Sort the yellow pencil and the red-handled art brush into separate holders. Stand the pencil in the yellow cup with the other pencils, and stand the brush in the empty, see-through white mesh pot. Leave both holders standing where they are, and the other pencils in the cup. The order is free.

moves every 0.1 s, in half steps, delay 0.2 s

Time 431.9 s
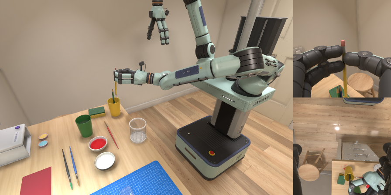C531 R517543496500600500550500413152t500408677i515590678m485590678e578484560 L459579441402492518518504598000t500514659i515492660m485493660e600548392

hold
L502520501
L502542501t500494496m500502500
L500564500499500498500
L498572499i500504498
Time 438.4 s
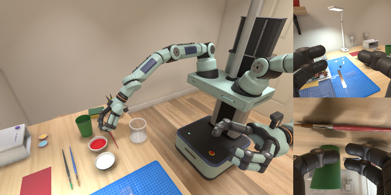C531 R441635397441571461553498415008t500484659i515515660m485515660e540565489 L555581321402495483483504598058t500540666i515461667m485460667e687531365

R497520503498500499500
R499518502498500499500
R499514502
R503508503
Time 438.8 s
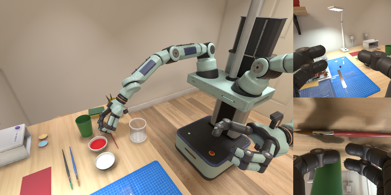C531 R441639397442571460553495415008t500484659i515515660m485515660e539567489 L555581321402495483483504598058t500540666i515461667m485460667e687531365

R508502506
R516500510501500498500
R522502512505502490500
R530500516508508485500
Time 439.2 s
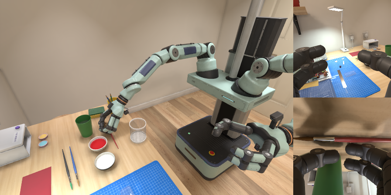C531 R442640399442571460553495415008t500484659i515515660m485515660e539564490 L555581321402495483483504598058t500540666i515461667m485460667e687531365

R534500517510512484500
R539500519511516482500
R542502521511520482500
R542502521509526483500
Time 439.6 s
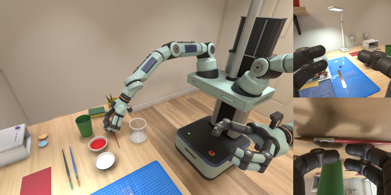C531 R448640402447578467547495412008t500484659i515515660m485515660e539560490 L555581321402495483483504598058t500540666i515461667m485460667e687531365

R542502521507528483500
R541500517507530483500
R539502517505530484500
R538502514504530486500
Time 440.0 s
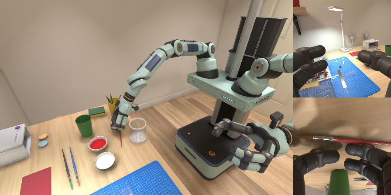C531 R457641407452586481530496405008t500484659i515515660m485515660e543557487 L555581321402495483483504598058t500540666i515461667m485460667e687531365

R533502513504530486500
R529502506503526489500
R523502506502520491500
R514496504501512496500
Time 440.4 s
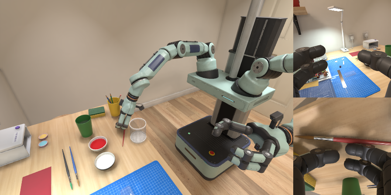C531 R465641410459591494506496400008t500484659i515515660m485515660e547558482 L555581321402495483483504598058t500540666i515461667m485460667e687531365

R505488503501506498500
R498478501t500496500i500504500m500504500
R498472501t500493500i500507500m500507500
R498476501
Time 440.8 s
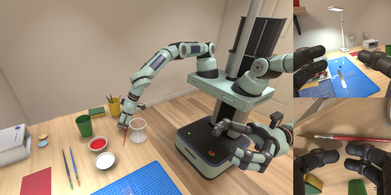C531 R467640410461592497501497400008t500484659i515515660m485515660e548559481 L555581321402495483483504598058t500540666i515461667m485460667e687531365

R500488500
hold
hold
hold
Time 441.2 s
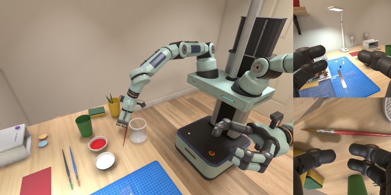C531 R466636410461592497501497400021t500477658i515521660m485521660e548558481 L555581321402495483483504598058t500540666i515461667m485460667e687531365

hold
R501494502495508497500
R501490502488516495500
R502486501483524493500
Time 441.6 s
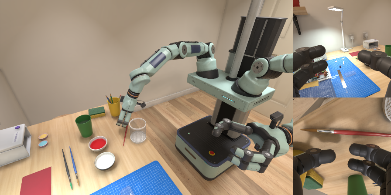C531 R467636410462592497499496400022t500477658i515521660m485521660e548557481 L555581321402495483483504598058t500540666i515461667m485460667e687531365

R504488501480530489500
R506490500480532489500e485488519
R506494500480532489500
R509494502479534487500
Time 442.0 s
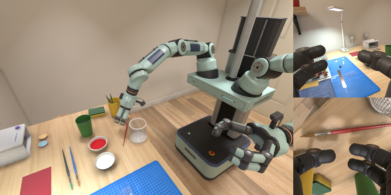C531 R468633410467594492478484404022t500477658i515521660m485521660e546554484 L555581321402495483483504598058t500540666i515461667m485460667e687531365

R509496502481534485500
R510498499483532484500
R508500500483532486500
R509500502483534486500
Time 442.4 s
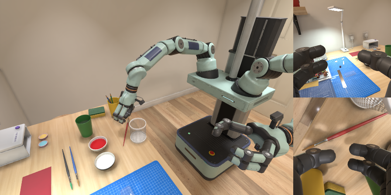C531 R469633410472595487457476413022t500477658i515521660m485521660e544552487 L555581321402495483483504598058t500540666i515461667m485460667e687531365

R509502502483534484500
R509504502485532484500
R509504502485534484500
R509506502485534484500
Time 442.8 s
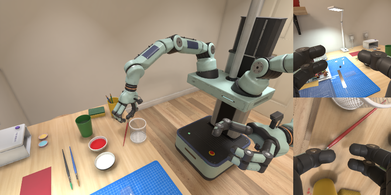C531 R472633410480596481432472432022t500477658i515521660m485521660e542551490 L555581321402495483483504598058t500540666i515461667m485460667e687531365

R508508500487532483500
R506510500486532481500
R506512500488532481500
R502512501489528485500
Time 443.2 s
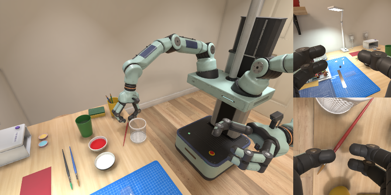C531 R473634410485596476417475451022t500477658i515521660m485521660e540550493 L555581321402495483483504598058t500540666i515461667m485460667e687531365

R502512499493520490500
R500506500496512493500
hold
R500500500500500500500
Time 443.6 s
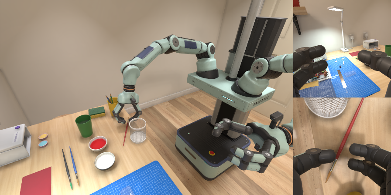C531 R474637410491596472407482469022t500477658i515521660m485521660e538552494 L555581321402495483483504598058t500540666i515461667m485460667e687531365

hold
hold
R501502502
R501506502
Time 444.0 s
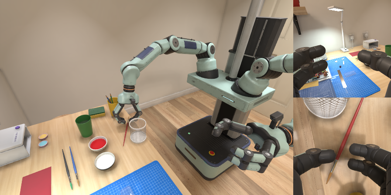C531 R474637410491596472407482469022t500477658i515521660m485521660e538552494 L555581321402495483483504598058t500540666i515461667m485460667e687531365

R501510502
R500512500
R500512500
R500510500
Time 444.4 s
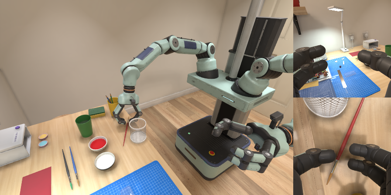C531 R474639410491596472407482469022t500477658i515521660m485521660e538553494 L555581321402495483483504598058t500540666i515461667m485460667e687531365

R500510500
R500510500
R500512500
R500512500
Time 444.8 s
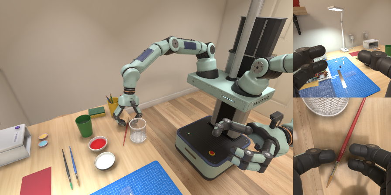C531 R474641410491596472407482469022t500477658i515521660m485521660e538554494 L555581321402495483483504598058t500540666i515461667m485460667e687531365

R500512500
R500510500
R500500500
hold
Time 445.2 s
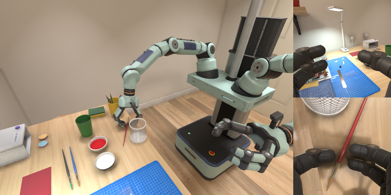C531 R474643410491596472407482469021t500478658i515521660m485521660e538555494 L555581321402495483483504598058t500540666i515461667m485460667e687531365

Rt500499501
Rt500499501
R500500500
Rt500499501
Rt500503501i500497500m500497500
R500502500t500505500i500495500m500495500
R500504500i500495500m500495500
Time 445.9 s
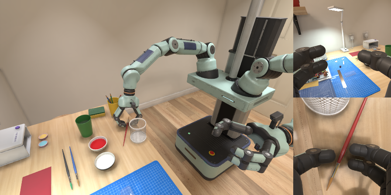C531 R474643410491596472407482469022t500477658i515521660m485521660e538555494 L555581321402495483483504598058t500540666i515461667m485460667e687531365

R500506500t500504500i500495500m500495500
Ri500495500m500495500
R498506501t500502501i500495500m500495500
R498508501t500503501i500495500m500495500
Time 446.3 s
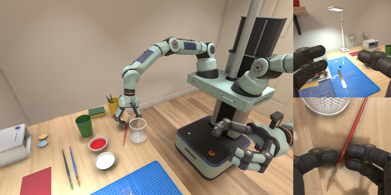C531 R474643410491596472407482469010t500483658i515515660m485516660e538555494 L555581321402495483483504598058t500540666i515461667m485460667e687531365

Rt500503500i500501500m500495500
Rt500504500i500501500m500495500
Rt500504500m500496500
Rt500500499i500498499m500499500
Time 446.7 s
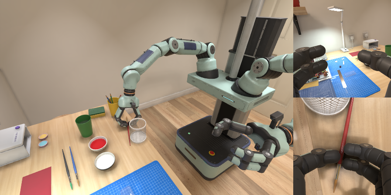C531 R474643410490596472407482469002t500486658i515512660m485510660e538555494 L555581321402495483483504598058t500540666i515461667m485460667e687531365

Rt500501498i500495498m500498499
R502502501t500504497i500493497m500496498
R502492501
R500476500i500495498
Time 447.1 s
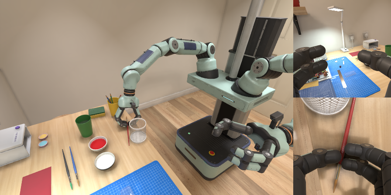C531 R474643410490596472407481469002t500487658i515512660m485510659e538555494 L555581321402495483483504598058t500540666i515461667m485460667e687531365

R500458500t500504497i500497499m500498499
R500458500
R500474500
hold
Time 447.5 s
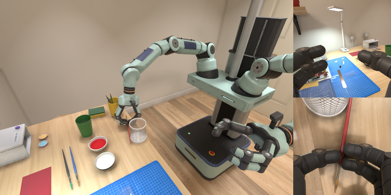C531 R474637410490596472407482469001t500486658i515511660m485509659e538551495 L555581321402495483483504598058t500540666i515461667m485460667e687531365

hold
hold
R493482498500508500500
R486462496500514500500
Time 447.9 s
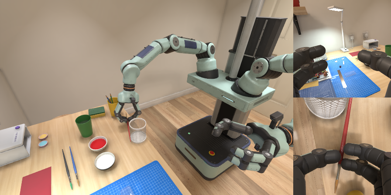C531 R474636410491596472407482469001t500486658i515511660m485509659e539551494 L555581321402495483483504598058t500540666i515461667m485460667e687531365

R486432494500514500500
R492412494501508502500
R498402492503496511500
R505408490506486521500
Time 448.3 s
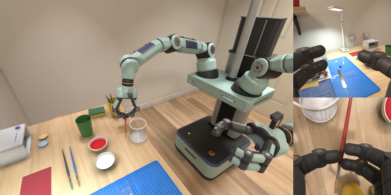C531 R472623409488596473404481477001t500486658i515511660m485509659e541549492 L555581321402495483483504598058t500540666i515461667m485460667e687531365

R509420487510480526500
R509434487513478528500
R509446489513478529500
R511452488513476529500
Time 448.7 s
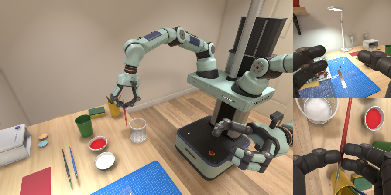C531 R473607407477594476411469466001t500486658i515511660m485509659e546540492 L555581321402495483483504598058t500540666i515461667m485460667e687531365

R513456488515476529500
R513460488516476526500
R515464487516476526500
R515468487517476528500
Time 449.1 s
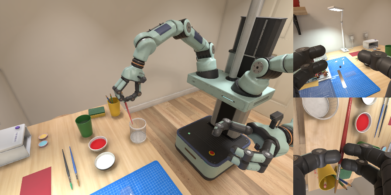C531 R475597404460589480429456446001t500486658i515511660m485509659e554527490 L555581321402495483483504598058t500540666i515461667m485460667e687531365

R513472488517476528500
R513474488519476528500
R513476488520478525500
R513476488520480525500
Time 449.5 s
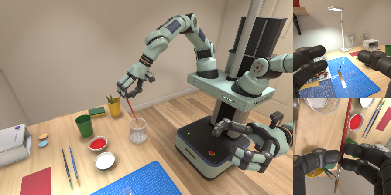C531 R477591402447583482447451431001t500486658i515511660m485509659e560522489 L555581321402495483483504598058t500540666i515461667m485460667e687531365

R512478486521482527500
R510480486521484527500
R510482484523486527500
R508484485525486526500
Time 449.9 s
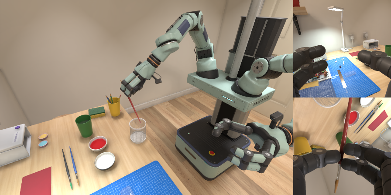C531 R479586399435574485467454418001t500486658i515511660m485509659e568518486 L555581321402495483483504598058t500540666i515461667m485460667e687531365

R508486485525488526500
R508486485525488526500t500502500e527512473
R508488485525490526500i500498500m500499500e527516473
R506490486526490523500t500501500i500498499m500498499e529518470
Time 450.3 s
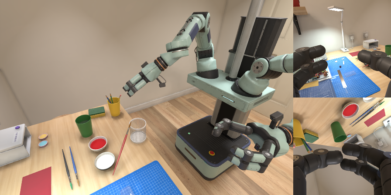C531 R481582396423563489483464408000t500490656i515509659m485507658e575519481 L555581321402495483483504598058t500540666i515461667m485460667e687531365

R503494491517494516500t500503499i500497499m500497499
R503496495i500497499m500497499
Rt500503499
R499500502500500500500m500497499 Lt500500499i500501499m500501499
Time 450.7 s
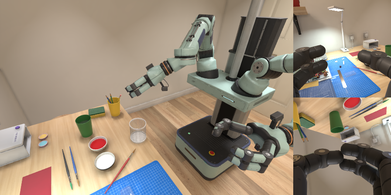C531 R482580394416553493493476403000t500491656i515506658m485506658e580522475 L555581321402495483483504598058t500540666i515461667m485460667e687531365

R498494515500496500500t500498502i500503502m500503502 L483506507495500497500t500496494i500504494m500504494
R494484535500494500500t500486505i500515506m500515506 L461516516486500494500t500493493i500508493m500508493
R489476560499488498500t500472508i500528508m500523508 L437526527476498489500t500490495i500509495m500510495
R486474577499482498500t500472507i500524507m500528507 L426532531469498487500t500492498i500510498m500510498
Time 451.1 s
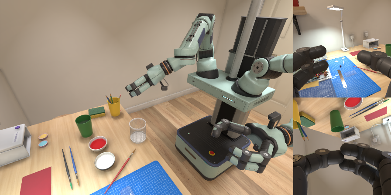C531 R481579397416553491495476403000t500488658i515510661m485509660e581518478 L551582322401496484483509598049t500536661i515465662m485465662e684532364

R485474588499480498500t500481504i500520503m500522504 L426532533466500483500i500510499m500510499
R486476590501480498500 L430530530464500484500t500497500i500511500m500510500
R486480590501480498500i500506500 L437528526464500484500t500497500i500511500m500511500
R486482590499480498500 L441528524464500484500t500494500i500505500m500505500
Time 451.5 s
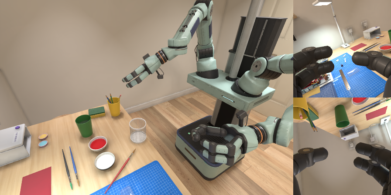C531 R478574414418554480509476403054t500460665i515537667m485537667e580501496 L536589328401503484485533593029t500528659i515477660m485477660e671533363

R484486593500482500500 L447526525465500481500t500492500i500505500m500505500
R486486590500482500500 L449524524466502483500i500501500m500501500
R484488591500484500500 L451522519464504484500t500501499i500503499m500503499
R484490591500484500500 L453522518464504484500t500500499i500501500m500502500
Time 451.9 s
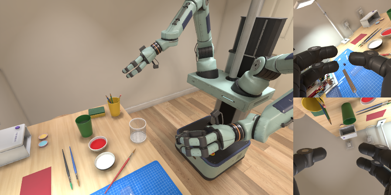C531 R475570432422553468522476405057t500460666i515539667m485539667e579491515 L524595333402510483492557581014t500521659i515484660m485484660e659532365

R484492591500486500500 L456520520466504483500t500497500i500501500
R484494591500488500500 L458518519466504483500t500495500
R486494579500492500500 L459518517466506483500t500499500i500501500m500501500
R488496562500494500500 L461520516466506483500t500498499i500503499m500502499
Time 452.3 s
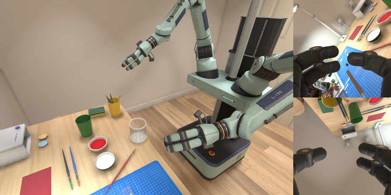C531 R471568451425553460532476408057t500460666i515539667m485539667e577486533 L515600337403517483502577564011t500519658i515485660m485486660e648531368

R494498535 L463520515466506483500t500498500i500501500m500499500
R496500516 L463520515466508483500i500499500
L465518515466508483500m500499500
L466518512466508483500i500499500
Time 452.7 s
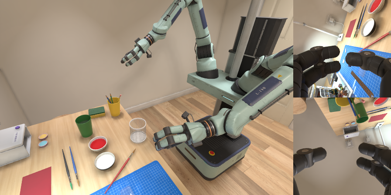C531 R470568460426553458535476409057t500460666i515539667m485539667e576485542 L507604340404524483515589542008t500517658i515486660m485486660e638530372

L467516514466510483500
L469516514466510483500
L471518513466510483500
L470516511468512483500
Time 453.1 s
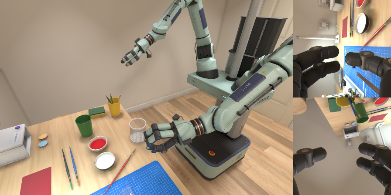C531 R470568460426553458535476409057t500460666i515539667m485539667e576485542 L500608342406531483527594521009t500516658i515485660m485486660e631529376

L472516511468512483500
L472514511468514485500
L472516513468514485500
L474516510468514485500
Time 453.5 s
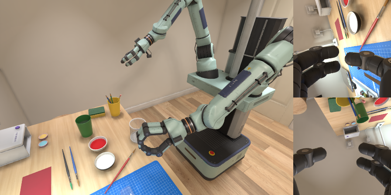C531 R470568460426553458535476409057t500460666i515539667m485539667e576485542 L494611345409538483539592495008t500516658i515485660m485486660e622529382

L474516510468514483500
L476516511468516483500
L476516511468516485500
L477514507468516485500e470508524
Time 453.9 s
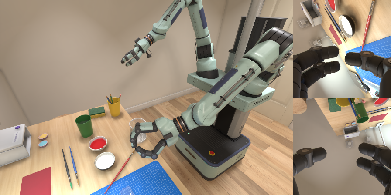C531 R470568460426553458535476409057t500460666i515539667m485539667e576485542 L489615347412545483548583470008t500516658i515485660m485486660e615530386

L478516509468518485500e471510521
L480516508470518484500
L480516508470518484500
L479516506470518484500e477516513
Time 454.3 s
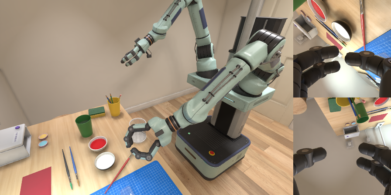C531 R469568460426553458535476409057t500460666i515539667m485539667e576485542 L484619349415551484551567446008t500516658i515485660m485486660e609532391

L480516508470520484500e468512531
L482516510472522483500e460510541
L481516508473522485500e460512546
L483516507473522485500e461516543
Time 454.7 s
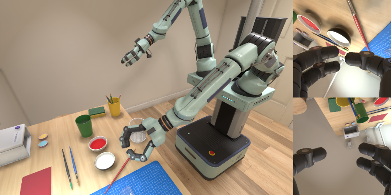C531 R470568460426553458535476409057t500460666i515539667m485539667e576485542 L480623350420557484548547426008t500516658i515485660m485486660e604535394

L483518507472522483500e464520540
L485518507472522483500e467522535
L485520507473524485500e469526530
L487520504473524485500
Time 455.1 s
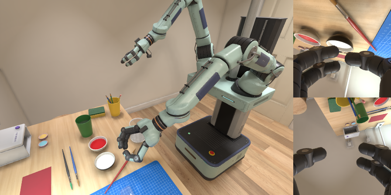C531 R470568460426553458535476409057t500460666i515539667m485539667e576485542 L476627352425564485538524410008t500516658i515485660m485486660e594539404

L489524503478518488500
L490530503485512492500
L495524504
L498512501
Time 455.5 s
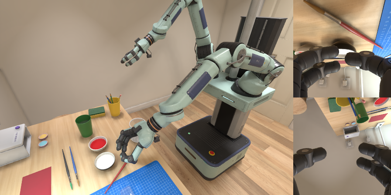C531 R470568460426553458535476409057t500460666i515539667m485539667e576485542 L474631352428568485527507404008t500516658i515485660m485486660e590544408

L500500500500500500500
hold
L500500500
L500504500
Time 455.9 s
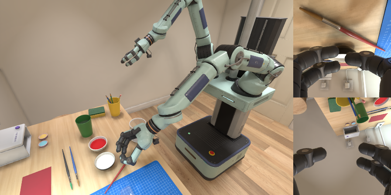C531 R470568460426553458535476409057t500460666i515539667m485539667e576485542 L474633353429568485525505403008t500516658i515485660m485486660e589547409

L500512500
L500520500
L501524498
L501520498
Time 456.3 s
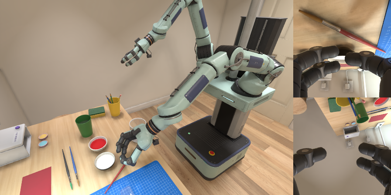C531 R470568460426553458535476409057t500460666i515539667m485539667e576485542 L474636353429568485525505403008t500516658i515485660m485486660e589548408

L501516498
L502512499
L508508498
L515504493
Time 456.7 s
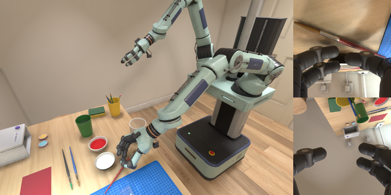C531 R470568460426553458535476409057t500460666i515539667m485539667e576485542 L474639352429568485525505403008t500516658i515485660m485486660e588550407

L521500494500496500500
L526500496501494498500
L529498498501492498500
L532500495501490496500
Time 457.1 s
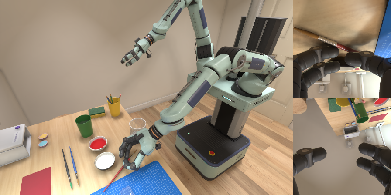C531 R470568459426553458535476409057t500460666i515539667m485539667e576485542 L477640351429568484527505404008t500516658i515485660m485486660e590548406

L533500492501490496500
L531500493501490496500
L527498492501490496500
L523500493501492498500
